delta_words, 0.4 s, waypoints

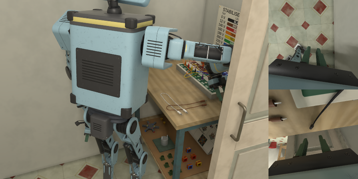R 501 795 1211, 28 76 -58, 90 0 43, 38. L -354 1208 1341, -26 97 -4, -3 4 100, 20. Base. Camera 1682, -1 52 86, 100 2 0

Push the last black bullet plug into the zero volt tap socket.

R down 11 tipaway 0 L right 0
